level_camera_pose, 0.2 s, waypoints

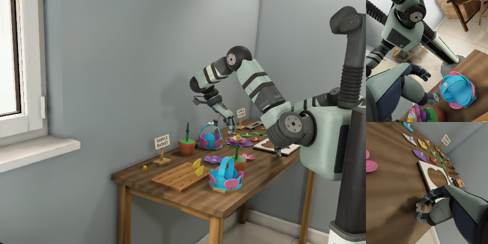R 512 624 1910, -1 100 0, 6 0 100, 25, tips 13 19 104, 20 56 105, 5 57 105, -9 34 53. L 184 423 1544, 0 100 0, -87 0 49, 42, tips 13 -12 104, 20 -67 105, 6 -67 105, -8 -34 55. Base. Camera 653, 1 24 97, 100 -5 0
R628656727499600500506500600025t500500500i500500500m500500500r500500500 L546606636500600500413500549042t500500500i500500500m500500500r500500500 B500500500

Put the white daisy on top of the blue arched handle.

R628643727499600500506500600010t501511498i499493498m500495498r500500498 Lm500499500
